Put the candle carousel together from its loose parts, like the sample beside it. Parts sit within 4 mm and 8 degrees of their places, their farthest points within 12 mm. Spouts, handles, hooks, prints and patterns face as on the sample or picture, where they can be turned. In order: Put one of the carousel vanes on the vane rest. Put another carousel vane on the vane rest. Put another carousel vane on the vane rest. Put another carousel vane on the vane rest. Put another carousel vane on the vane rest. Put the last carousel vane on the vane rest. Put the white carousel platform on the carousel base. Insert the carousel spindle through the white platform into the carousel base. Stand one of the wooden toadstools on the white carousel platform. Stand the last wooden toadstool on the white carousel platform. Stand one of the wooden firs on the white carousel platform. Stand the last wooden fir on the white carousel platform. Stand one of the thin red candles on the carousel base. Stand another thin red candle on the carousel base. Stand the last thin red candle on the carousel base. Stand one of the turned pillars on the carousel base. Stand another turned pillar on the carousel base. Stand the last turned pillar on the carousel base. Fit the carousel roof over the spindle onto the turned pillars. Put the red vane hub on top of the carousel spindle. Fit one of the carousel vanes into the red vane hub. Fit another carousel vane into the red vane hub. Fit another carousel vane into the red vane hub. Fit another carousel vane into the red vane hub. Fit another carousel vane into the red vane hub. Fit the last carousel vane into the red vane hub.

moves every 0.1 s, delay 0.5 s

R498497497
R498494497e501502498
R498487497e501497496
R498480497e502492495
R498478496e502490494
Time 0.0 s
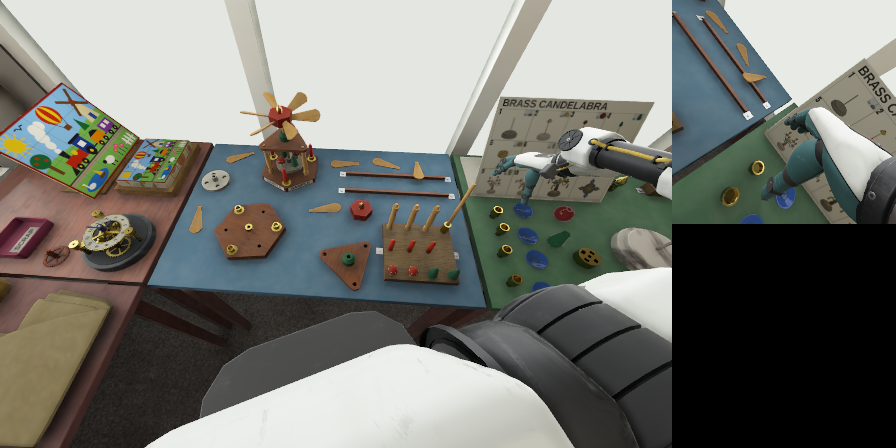C557 R624640372500600500468500595096t515488623i521606624m504606625r487607622l472604602e614553282

R498483496e501493495
R498490497e501499497
Re501505497
hold
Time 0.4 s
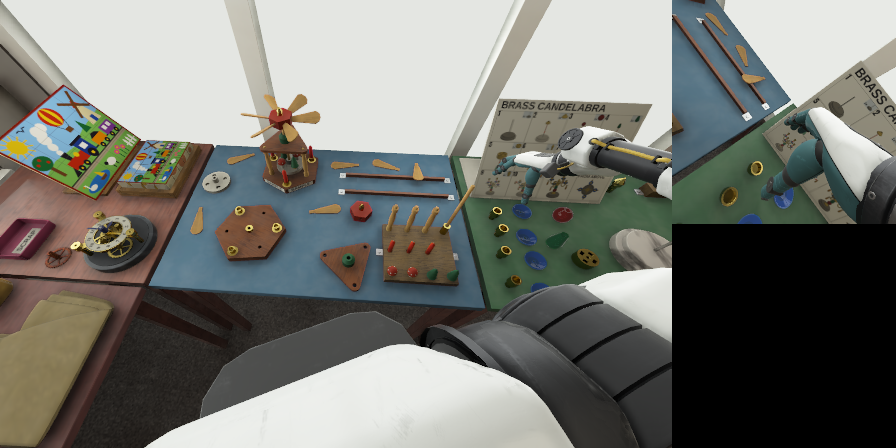C557 R624640373500600500468500595096t515488623i521606624m504606625r487607622l472604602e614554282

hold
hold
hold
R495497498500499500500
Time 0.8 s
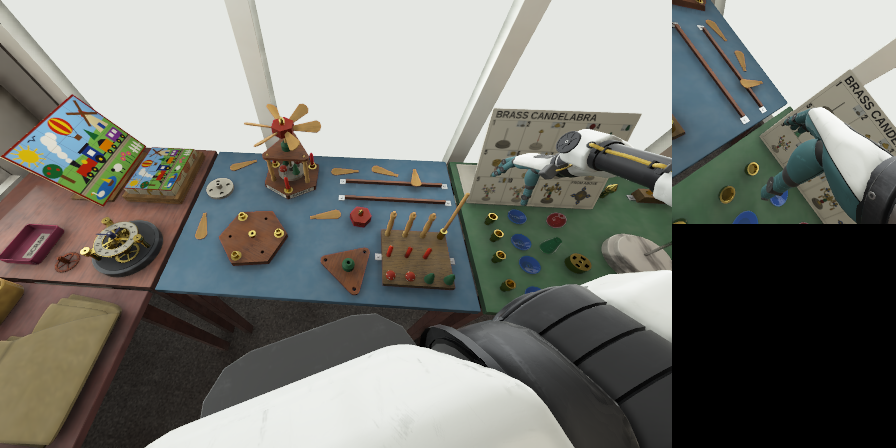C556 R624641373500600500468500595096t515488623i521606624m504606625r487607622l472604602e614555282

R485497499501497502500
R470496502502494505500
R455493505503491507500
R442490507504487508500
R431484509506484509500
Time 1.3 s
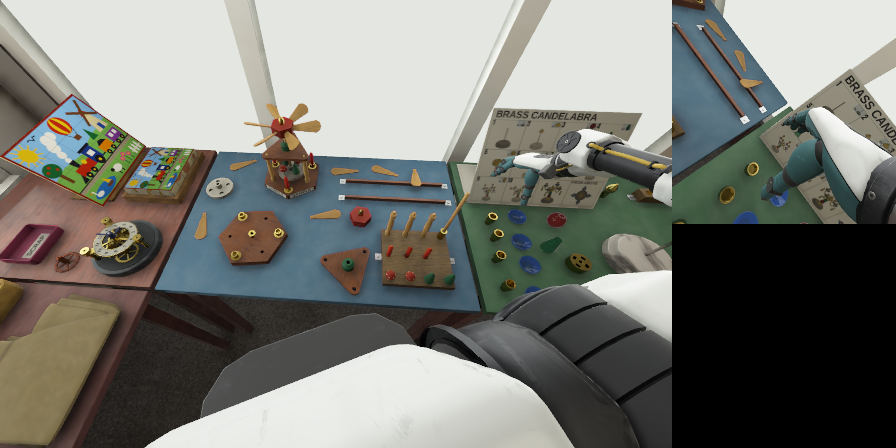C556 R624641373500600500468500595096t515488623i521606624m504606625r487607622l472604602e614555281

R423476510508482510500
R420469509510481510500
R422463508512481509500
R426459506512481508500
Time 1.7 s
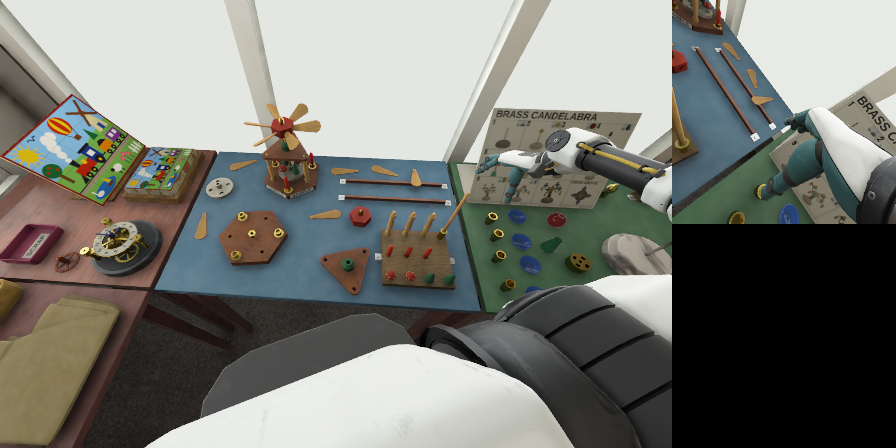C556 R609639375492600503459494591096t515488623i521606624m504606625r487607622l472604602e614558281

R436459503512483506500
R448463501511486504500
R460469499509489503500
R475480498506493502500
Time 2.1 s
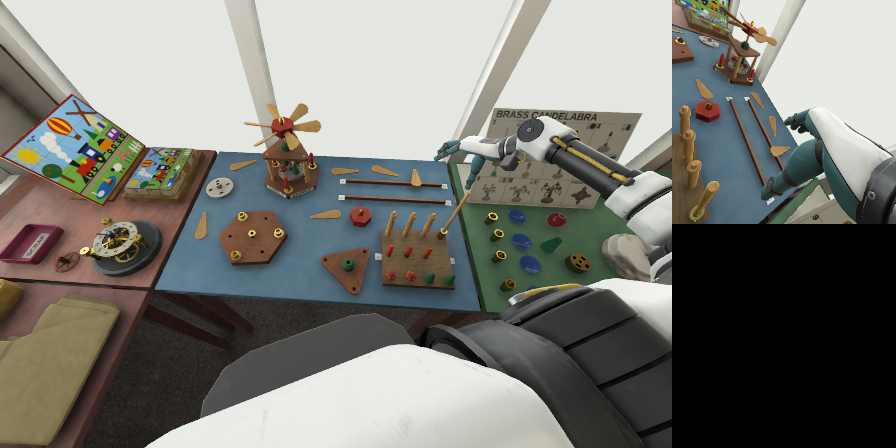C556 R577629380477597511438477575096t515488623i521606624m504606625r487607622l472604602e613569280

R488490498
R496496499501499501500
hold
hold
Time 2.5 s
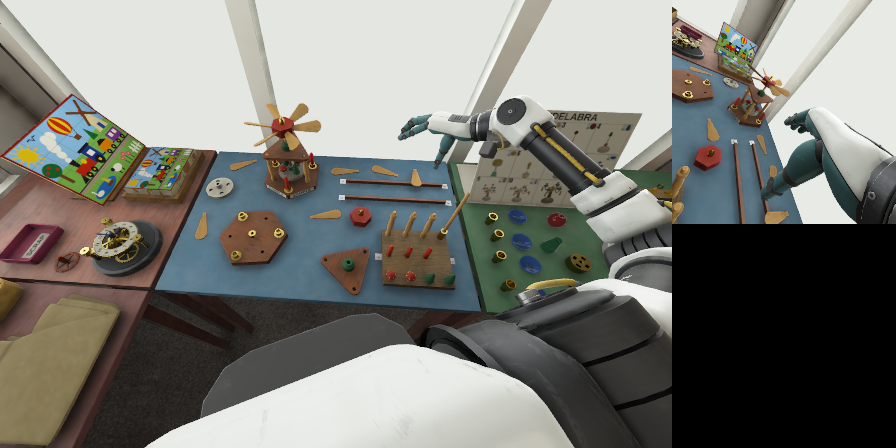C556 R551612382467592520425461553096t515488623i521606624m504606625r487607622l472604602e608578284

hold
hold
R498498499
R498497499
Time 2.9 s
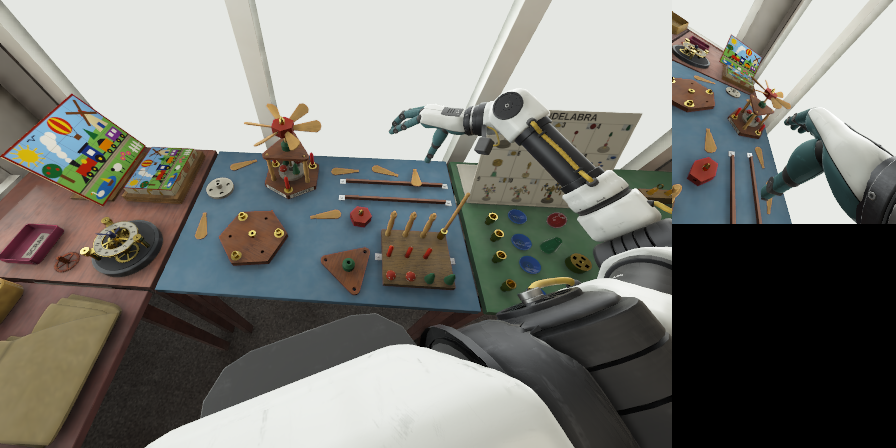C556 R547609382464591522423458547096t515488623i521606624m504606625r487607622l472604602e606580285

hold
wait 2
Rt507504501i500503499m500501500
Rt537527501i501509496m500509499r500504499
Rt558557487i503525486m500522495r499513495l497504497
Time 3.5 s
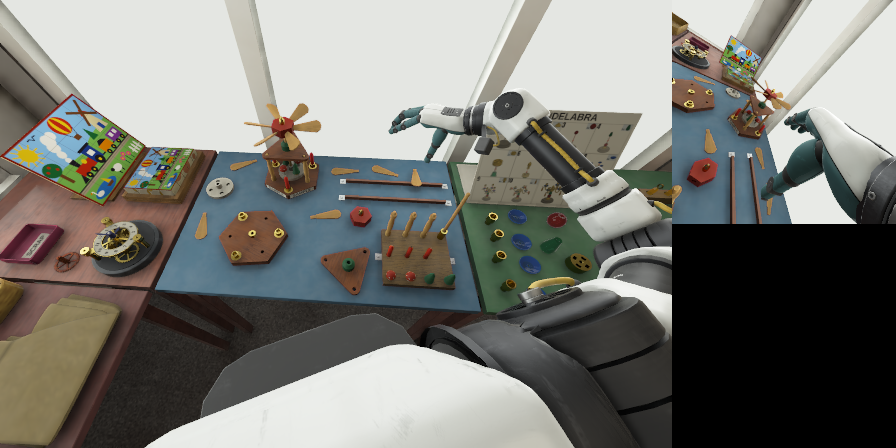C556 R546609382464591522423458548096t515488623i521606624m504606625r487607622l472604602e606580285

Rt550581467i505530479m500539483r496528485l494509493
Rt510587453i505527478m500535479r496531480l490516486
Rt485561464i503516485l491516485
Ri501505494m501508492r498509492l494508492
Rt489509496i499500500m500501500
Rt495494506i493474520m500479515r500489509l499499501
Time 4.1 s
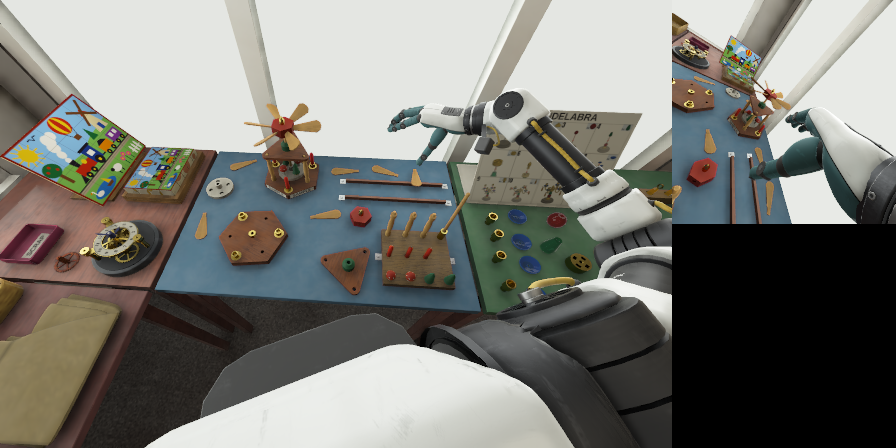C556 R546608382464591522423458548089t553513623i522615620m504617624r487612620l471605602e606580285

Rt491479512i490441528m499424519r502449521l502477513
Rt482465511i493420520m501399483r506409499l511437506
Rt470456500i497438506m503422454r507415459l515425477
Rt473464494m502467454r505452446l511449456
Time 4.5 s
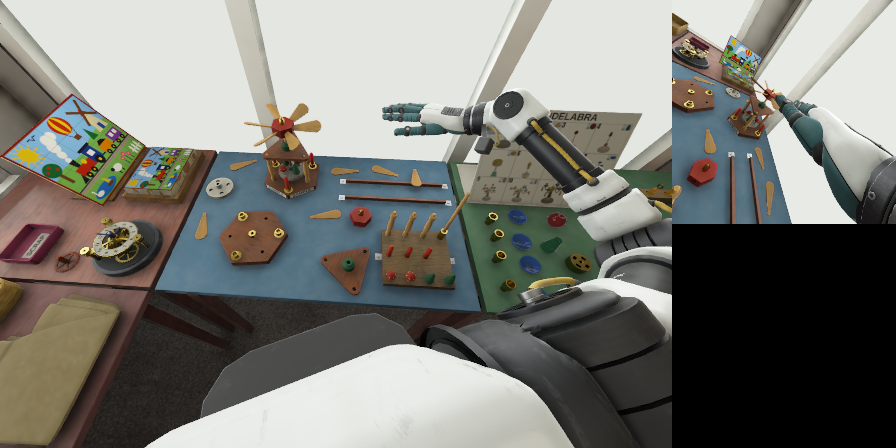C556 R546608382464591522423458548031t562600576i526640601m504652603r483643600l461619590e606580285

Rt482478494m501494479r502489465l507484464
Rt491490497i500497499m500499494l503499485
Rt497498498i500497499l501500495
Rt497498498i501495499r500500499 B500500504
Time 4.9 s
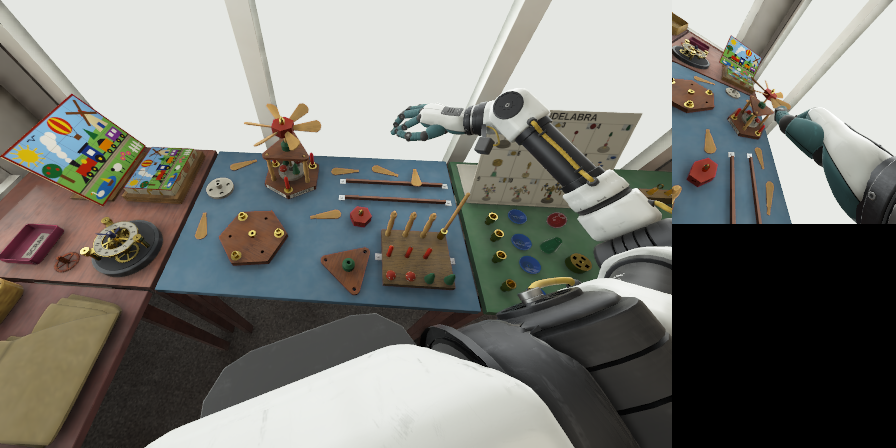C556 R546608382464591522423458548000t550582588i517585629m504576620r485588620l466589605e606580285

B500499513
B501497526
B501495539
B502494550
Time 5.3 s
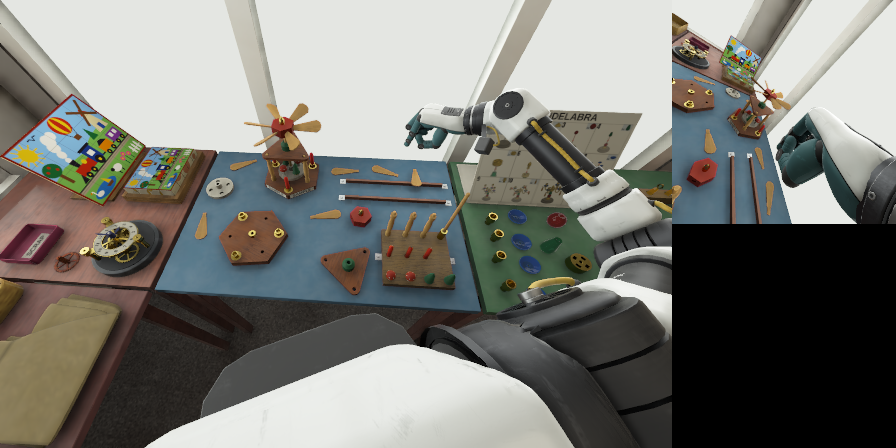C556 R546608382464591522423458548000t524546583i516553626m506544575r490540567l477539562e606580285

B502494559
R498499500 B502493568
B502492573
B503492576
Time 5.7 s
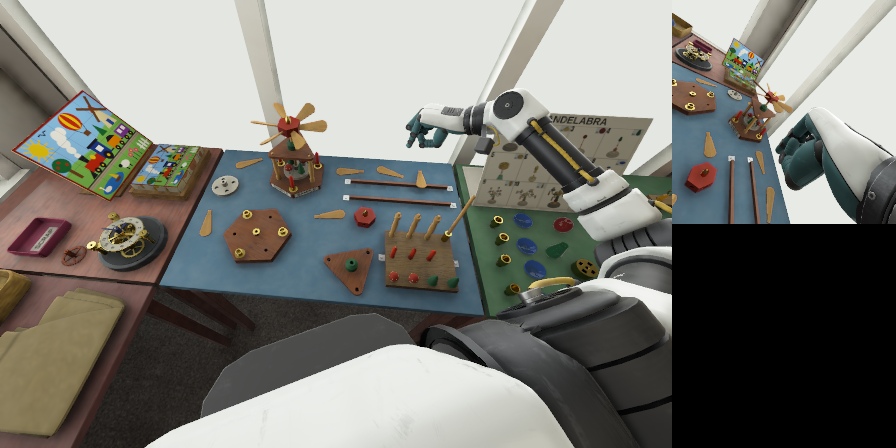C556 R546608382464591522423458547000t521544581i518547624m506544574r490540566l478538559e607580286

B503492577
B503492576
B502493571
B502493564
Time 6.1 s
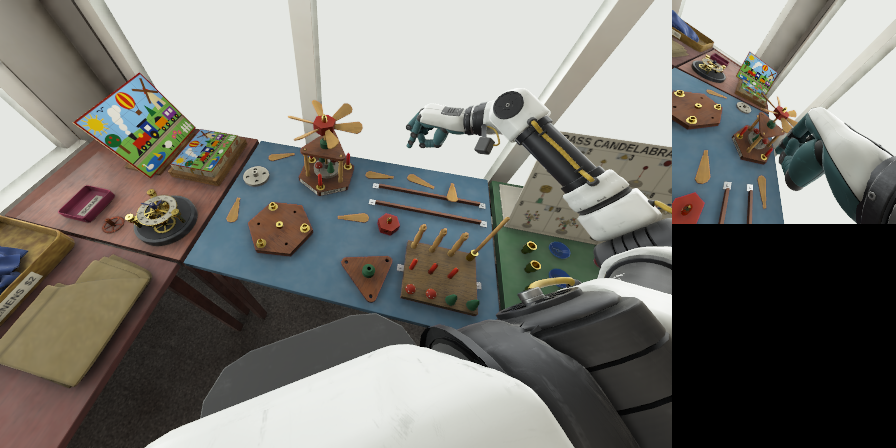C556 R546609382464591522423458548000t521544581i518547624m506544574r490540566l478538559e606580285

B502494556
B502495547
B501497535
B500498522
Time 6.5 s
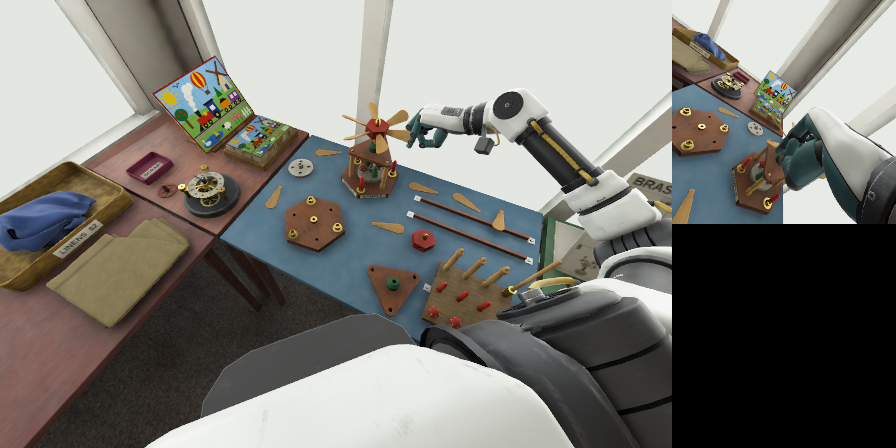C556 R546609382464591522423458548000t521544581i518547624m506544574r490540566l478538559e606580285

hold
hold
hold
hold
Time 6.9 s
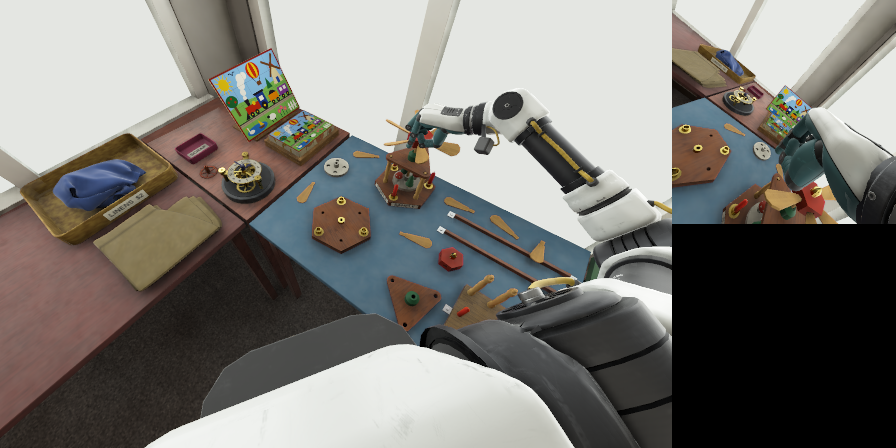C556 R546609382464591522423458548000t521544581i518547624m506544574r490540566l478538559e606580286

hold
hold
R514495501496504498500
R530491502491507495500
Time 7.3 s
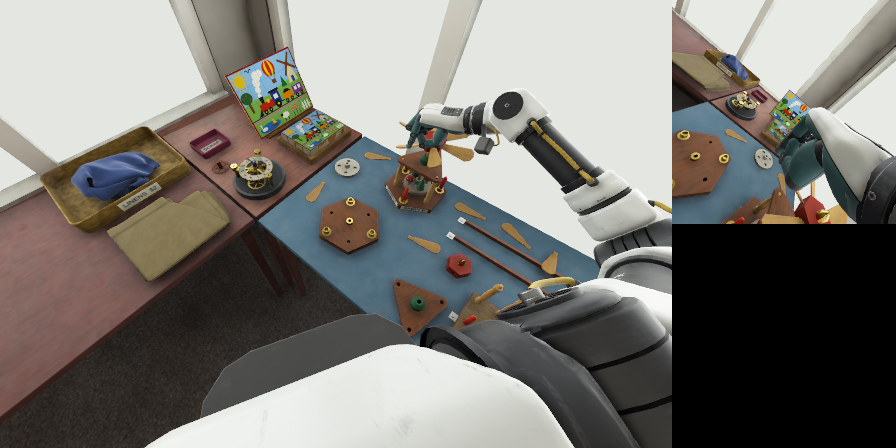C556 R546609382464591522423458548000t521544581i518547624m506544574r490540566l478538559e606580285

R542490502487510494500
R548493502486512494500
R551497502486514493500
R550501501486515493500
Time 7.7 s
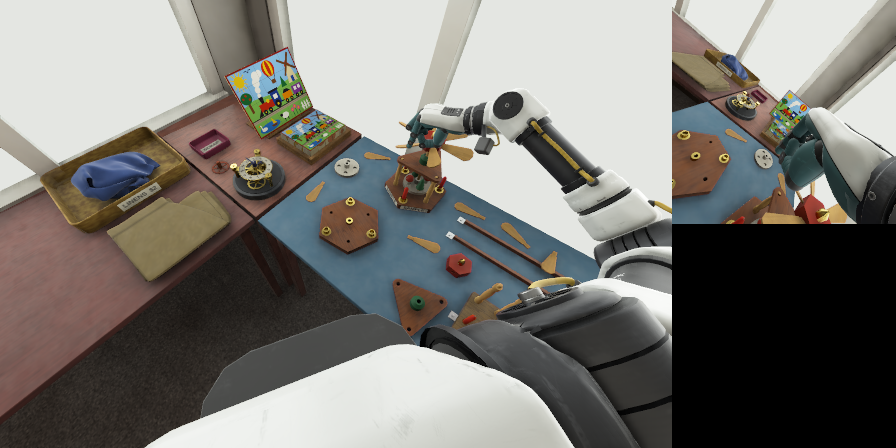C556 R546609382464591522423458548000t521544581i518547624m506544574r490540566l478538559e606580285

R549504500487515493500
R550507499488516493500
R549512498489518493500
R546517498490519494500
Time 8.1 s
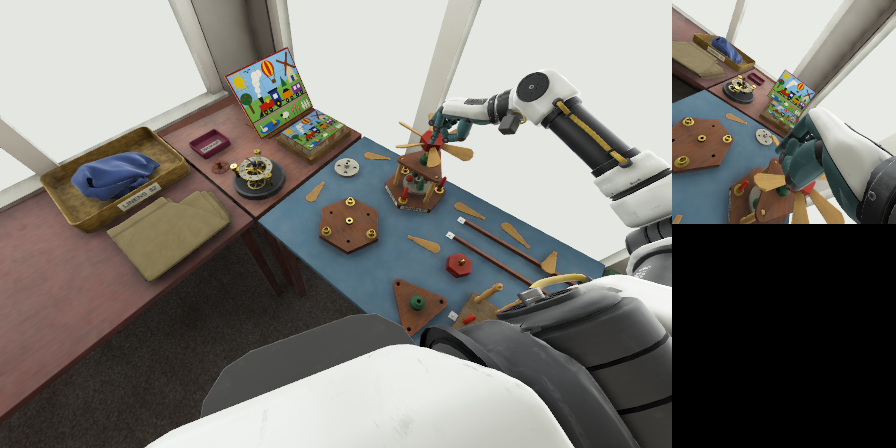C556 R563606383473596511428472564000t521544581i518547624m506544574r490540566l478538559e610570285

R542524499492520494500
R536532500494521493500
R528540500496522493500
R521546500499522494500
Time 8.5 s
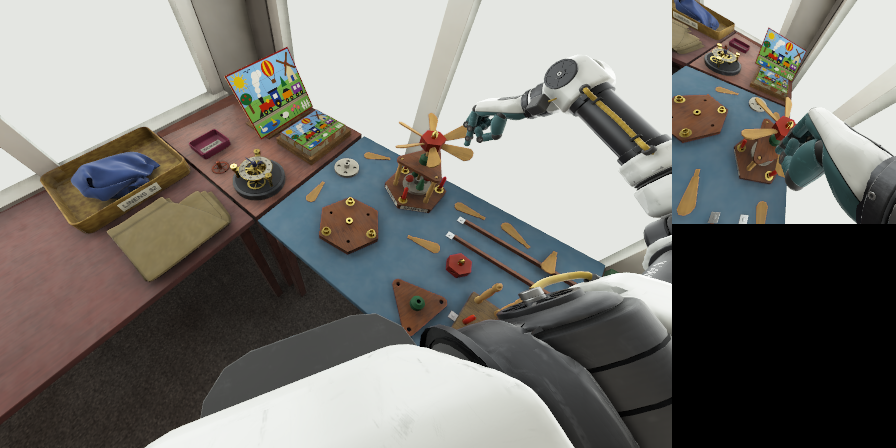C556 R589609382484599495446495584000t521544581i518547624m506544574r490540566l478538559e611565285

R515549500501521494500
R511551500502520495500
R507551500504519495500
R504552499505519495500
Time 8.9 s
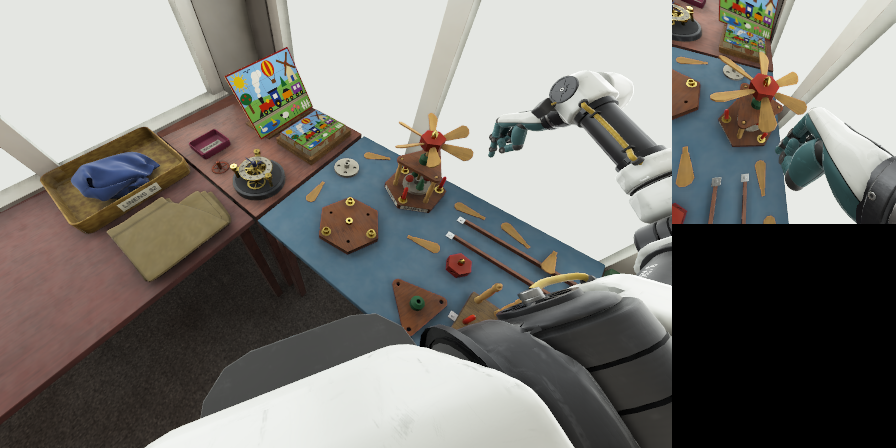C556 R605619382489599488470508595000t521544581i518547624m506544574r490540566l478538559e610570285

R501549498505517495500
R498544499504515496500
R497535499503512496500
R497525500502509497500
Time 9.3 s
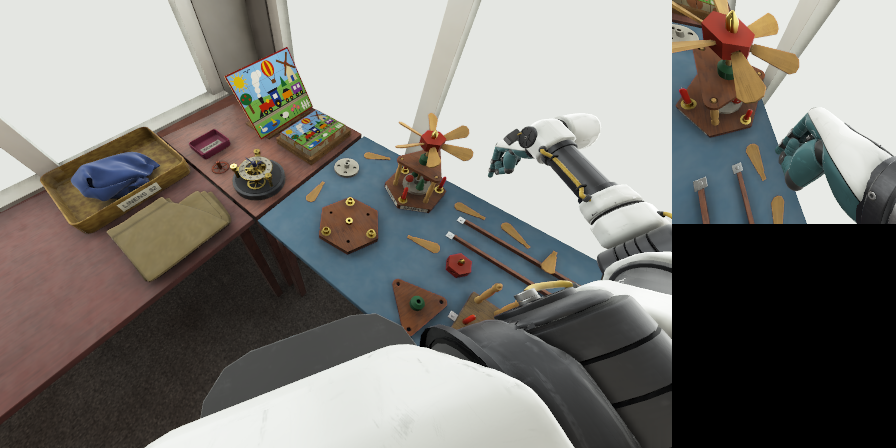C556 R614643383493599491506509599000t521544581i518547624m506544574r490540566l478538559e604588282

R497515500502505498500
R498509499501503499500
R498504499501502499500
hold
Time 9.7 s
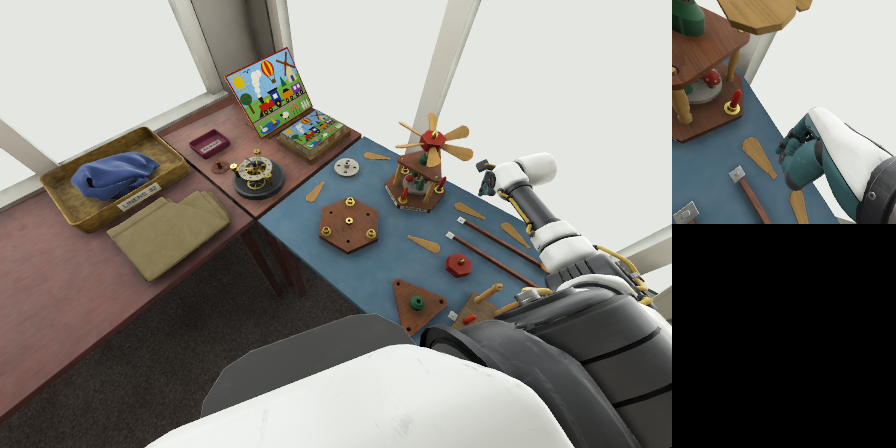C556 R615661383497600497528504596000t521544581i518547624m506544574r490540566l478538559e596600281

hold
hold
hold
R499506499
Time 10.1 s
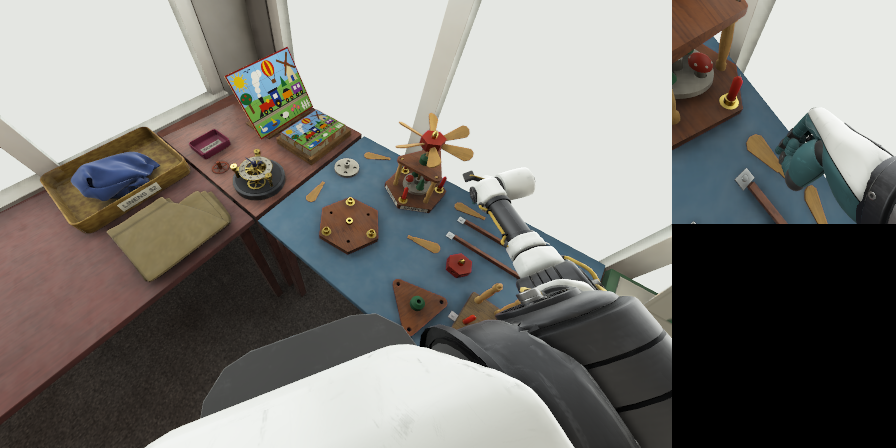C556 R615670383500600499537501593000t521544581i518547624m506544574r490540566l478538559e590606282

R499514499
R499516500
R499513500500499500500
R499509500
R499507499
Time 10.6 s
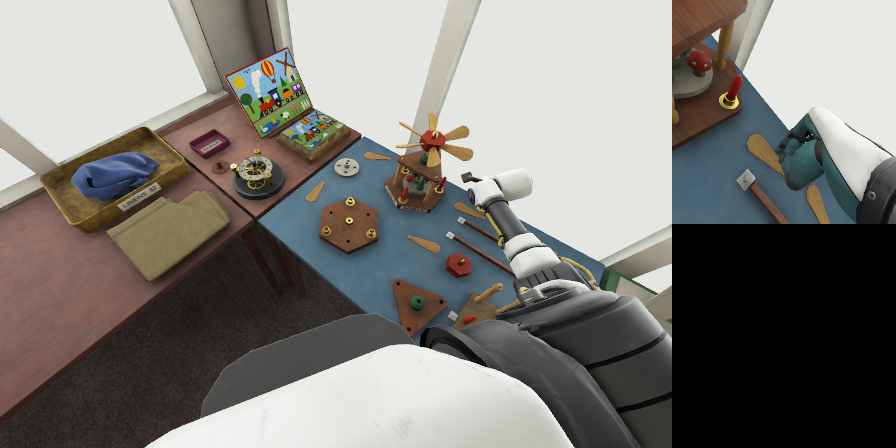C556 R615670383500600500538500593000t521544581i518547624m506544574r490540566l478538559e589606282

hold
hold
R499499498
Ri499502501
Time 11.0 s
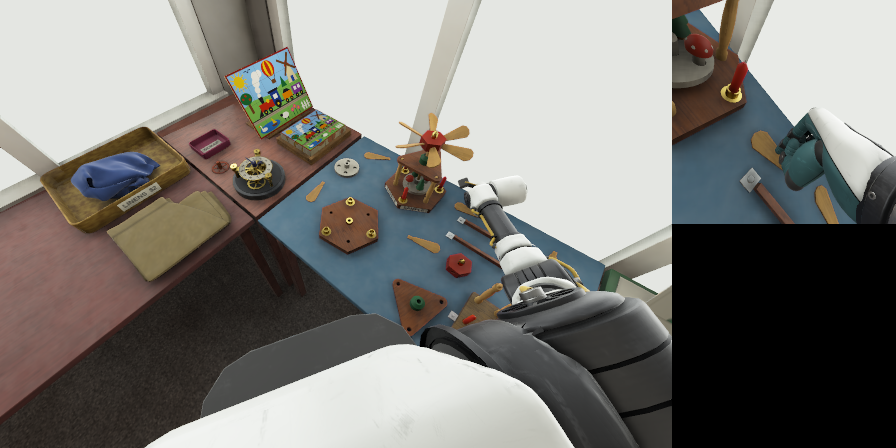C556 R615677383500600500537500593000t521544581i518547624m506544574r490540566l478538559e585609284

hold
hold
R507499497
R514499496
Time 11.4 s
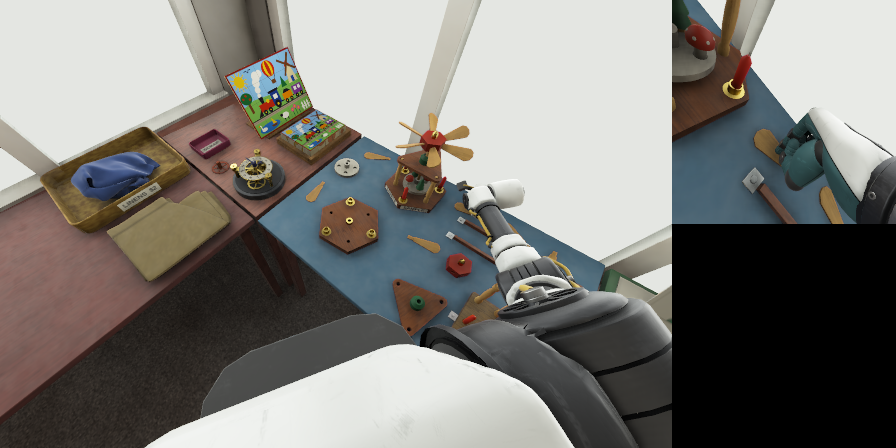C556 R615679383500600500537500593000t521544581i518547624m506544574r490540566l478538559e584609285

R517499496
R516498497i499502501
R510490498
R503481498
R499477499
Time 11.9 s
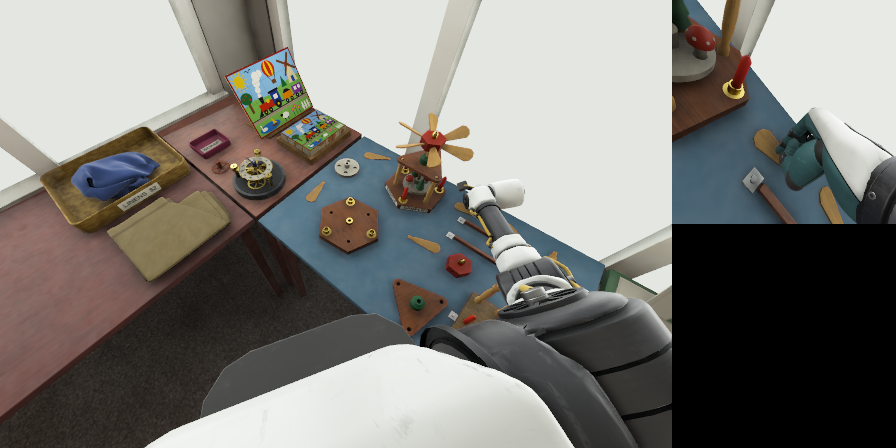C556 R617679383500600500537500593000t521544581i517547624m506544574r490540566l478538559e585608286

R498480499i500501500
R498487499i500501500
Ri500501500
hold
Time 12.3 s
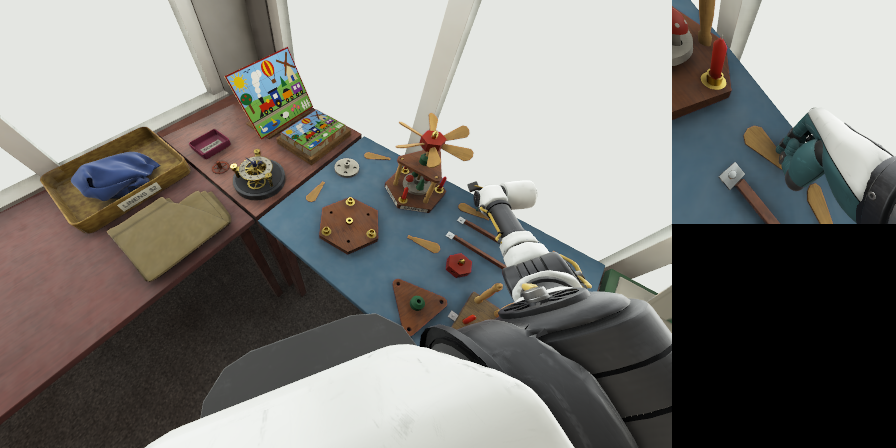C556 R622678382500600500537500593000t521544581i517548625m506544574r490540566l478538559e586606286

Ri500502501
Ri500502501
hold
hold
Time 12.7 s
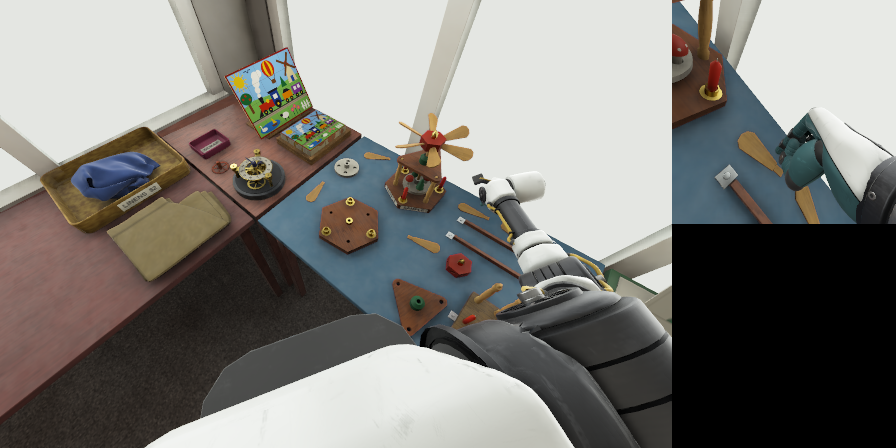C556 R622671382500600500537500593000t521544580i518546624m506544574r490540566l478538559e591604283

hold
R499497499
hold
hold
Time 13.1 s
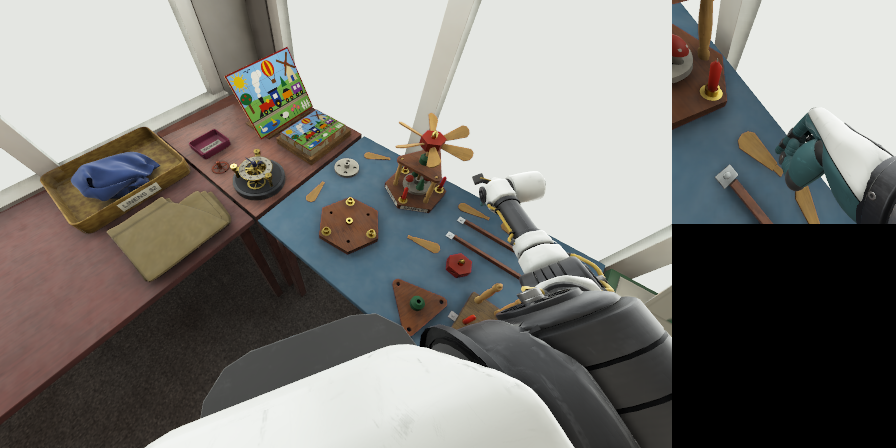C556 R622671382500600500537500593000t521544580i518548625m506544574r490540566l478538559e591604283

hold
R497482498500499500500
R494465496499498500500
R490456495497498500500
R487456495496498500500
R484456497496499499500
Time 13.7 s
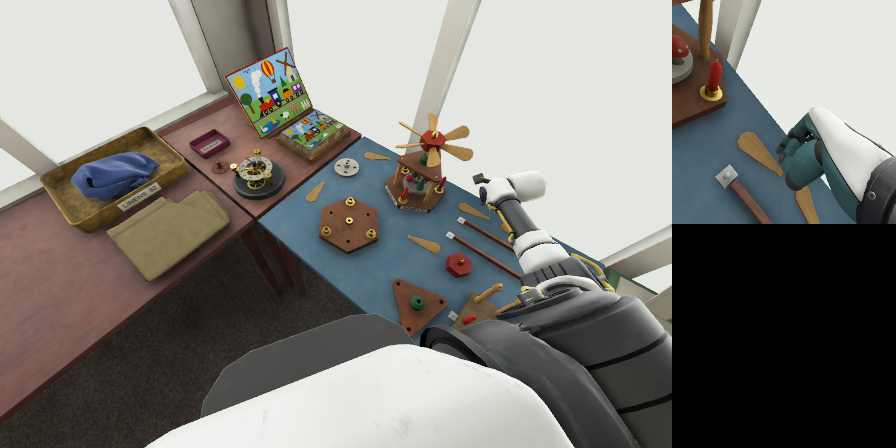C556 R622670382500600500537500593000t521544580i518548625m506544574r490540566l478538559e591604283

R482456497495499499500
R480456497495500498500
R479457497496500497500
R477459497496500498500
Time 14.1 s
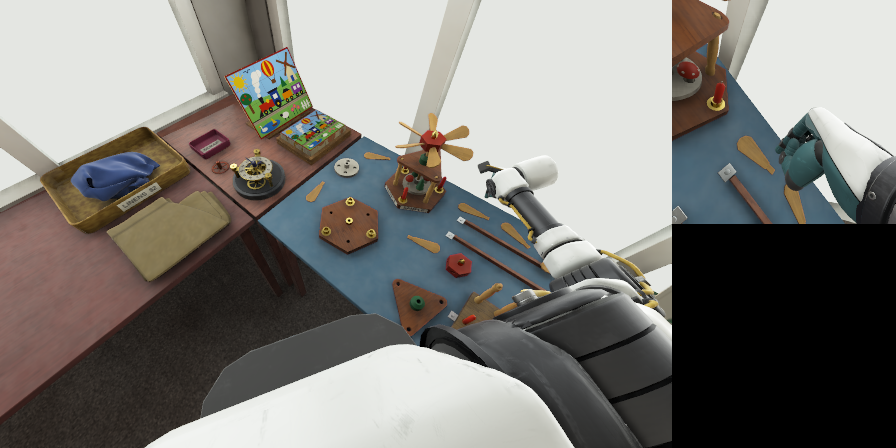C556 R619657380500600497534502594000t521544581i518548625m506544574r490540566l478538559e599598279

R476459497496500498500
R473460497497500498500
R472462496498500498500
R469465495
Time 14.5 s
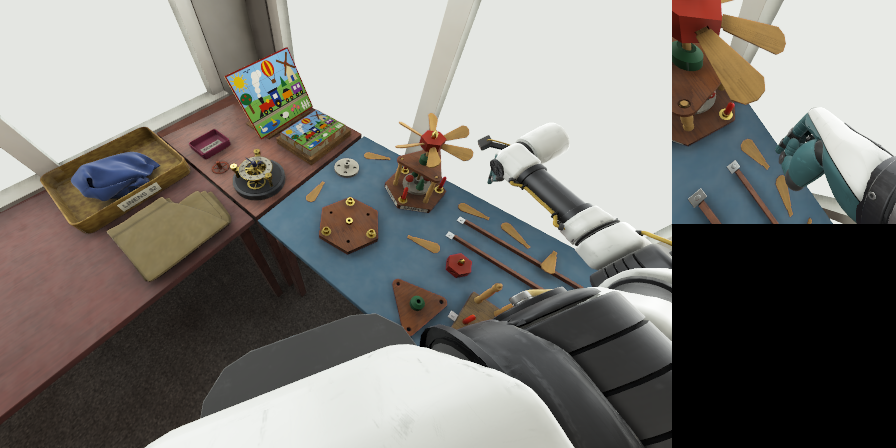C556 R612639379503600491534507594000t521544581i518548625m506544574r490540566l478538559e606586278

R467468495500499500500
R464471495501498501500
R462474494502497501500
R460476492503497502500
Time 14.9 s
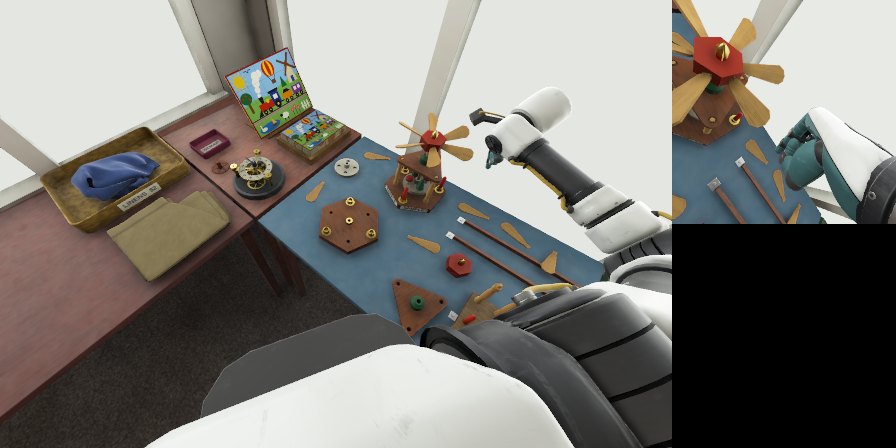C556 R600620378507599487534510593000t521544581i518548625m506544574r490540566l478538559e608580282

R460477491504497502500
R460478491505496503500
R460479490505495504500
R465482491505496504500
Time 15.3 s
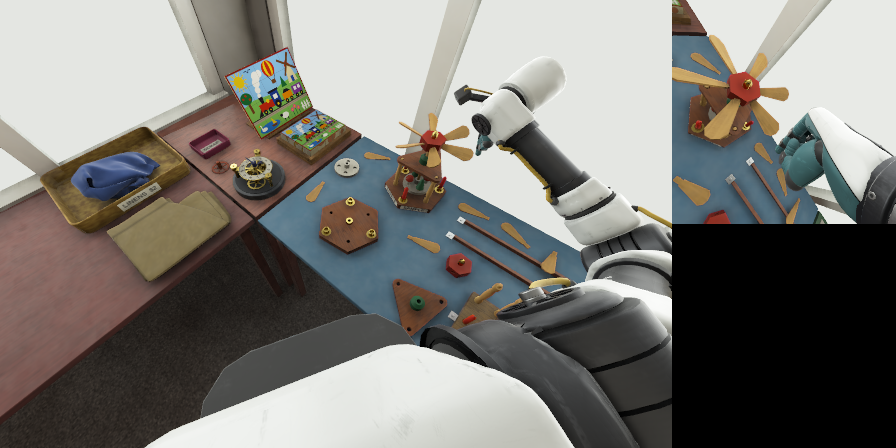C556 R587609376507599488533509594000t521544581i518548625m506544574r490540566l478538559e604584286

R472486493504497503500
R483491496
hold
hold
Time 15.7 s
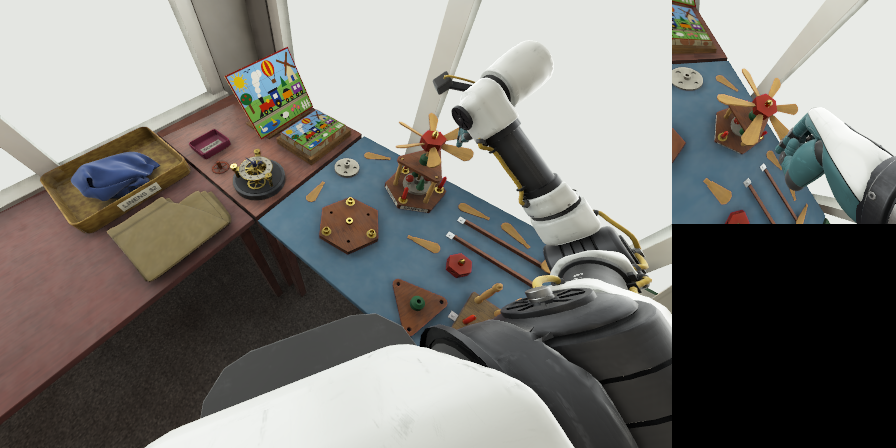C556 R571600373504600495527504596000t521544581i518548625m506544574r490540566l478538559e597592290

hold
hold
hold
R497499500
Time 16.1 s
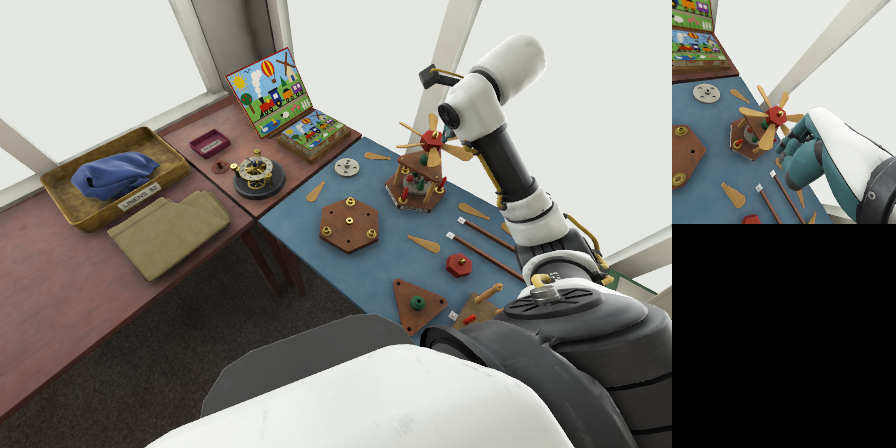C556 R562595370500600500524500597000t521544580i518548625m506544574r490540566l478538559e589598294

hold
hold
hold
hold
B504501502
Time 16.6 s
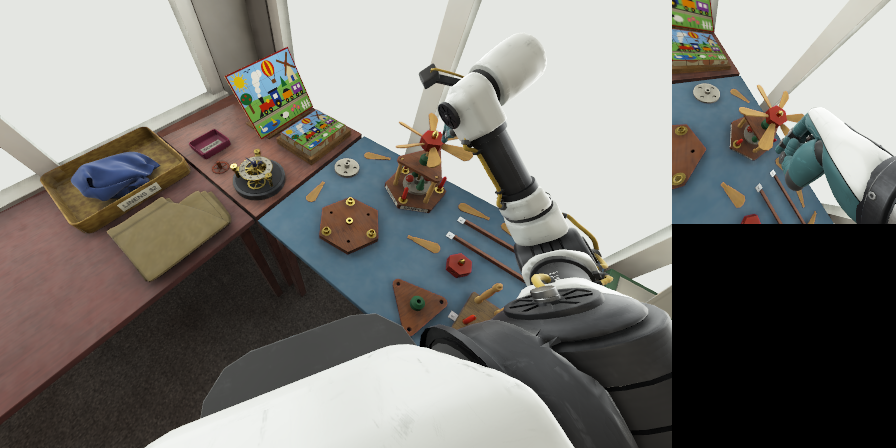C556 R562595370500600500524500597000t521544580i518548625m506544574r490540566l478538559e589598294

B510503505
B517506509
B524509512
B530511515
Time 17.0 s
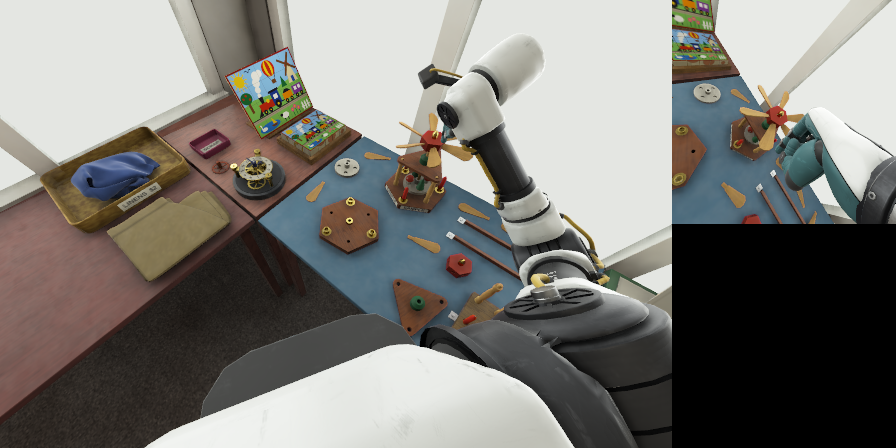C556 R561596370500600500524500597000t521544581i518548625m506544574r490540566l478538559e588599294

B536513518
B540514521
B544516523
B547517524
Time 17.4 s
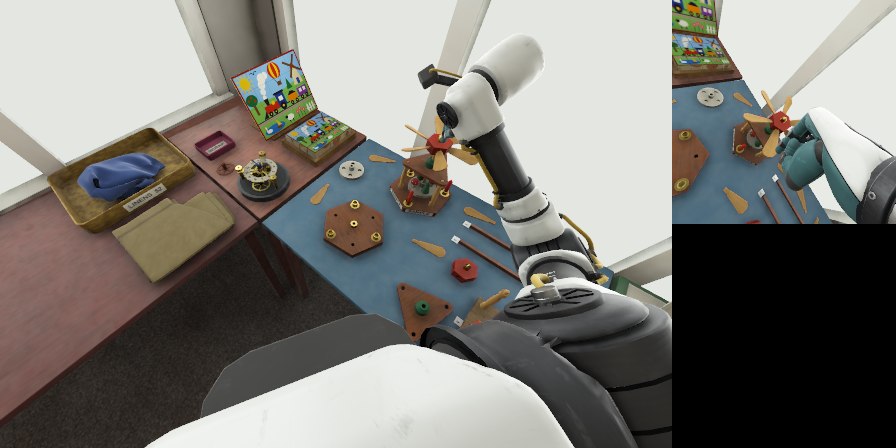C556 R561595371500600500524500597000t521544581i518548625m506544574r490540566l478538559e588599294

B548518525
B548518525
B548517525
B547517524
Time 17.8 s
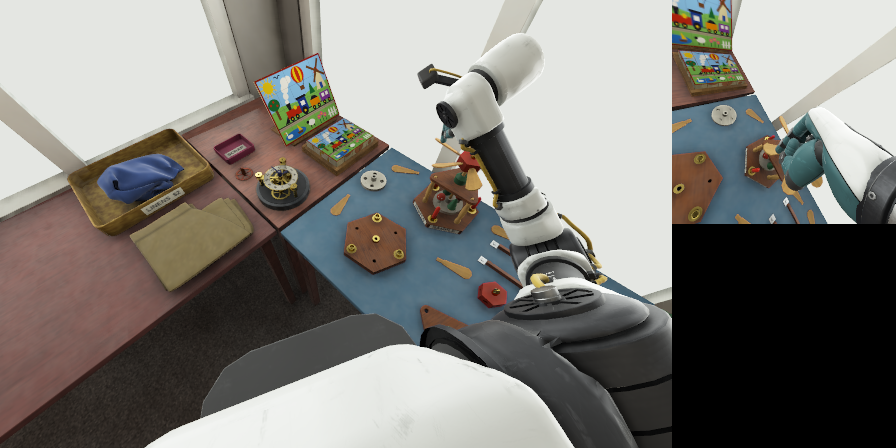C556 R561595371500600500524500597000t521544581i518548625m506544574r490540566l478538559e589599292

B544516523
B540514520
B536513518
B531511516
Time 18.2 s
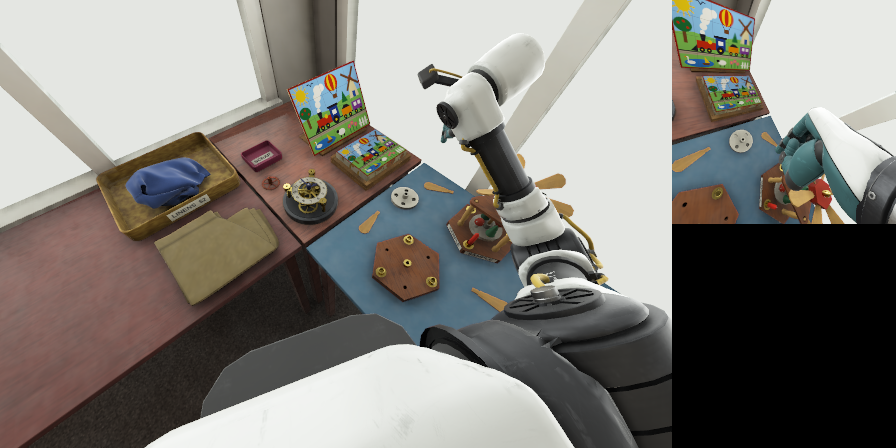C556 R561596370500600500524500597000t521544581i518548625m506544574r490540566l478538559e590599291

B524509513
B518506510
B511504506
R500498497
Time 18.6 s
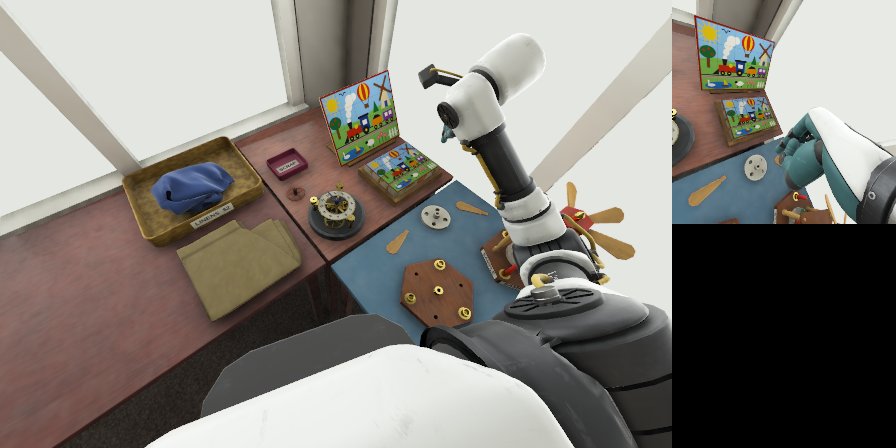C557 R562596370500600499524500597000t521544581i518548625m506544574r490540566l478538559e590599291

hold
hold
hold
hold
